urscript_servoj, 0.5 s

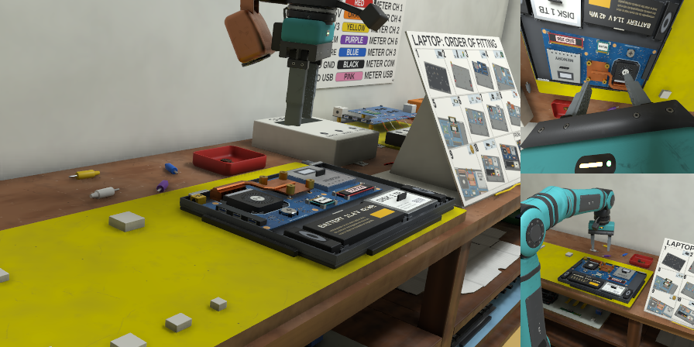R joints 11 -7 108 0 79 -18, 579 -101 951, 1 0 -100, -12 99 0, 60. Camera 317 675 1086, 36 -90 -27, -91 -39 10
servoj([0.1927, -0.1140, 1.8763, 0.0022, 1.3721, -0.3164])
rq_move(117)

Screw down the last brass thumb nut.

servoj([0.1916, -0.1158, 1.8504, 0.0021, 1.4018, -0.3150])
